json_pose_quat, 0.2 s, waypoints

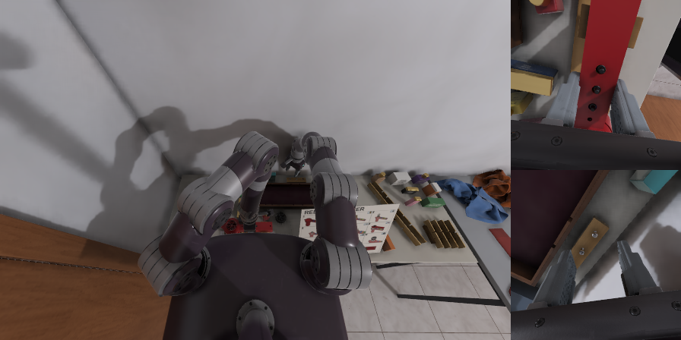R 569 -214 875, 0 0 -100, 70 71 0, 50. L 249 19 894, 0 -2 -100, -100 0 0, 37. Base. Head 0 56. Camera 14 -1 1716, 56 0 -83, 0 -100 0
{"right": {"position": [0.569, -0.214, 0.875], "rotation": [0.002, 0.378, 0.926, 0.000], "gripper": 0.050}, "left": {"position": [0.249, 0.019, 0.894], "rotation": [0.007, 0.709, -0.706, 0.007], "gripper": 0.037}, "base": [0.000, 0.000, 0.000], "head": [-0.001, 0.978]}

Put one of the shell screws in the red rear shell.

{"right": {"position": [0.569, -0.215, 0.875]}, "left": {"position": [0.249, 0.018, 0.893], "rotation": [0.008, 0.709, -0.705, 0.006], "gripper": 0.027}}
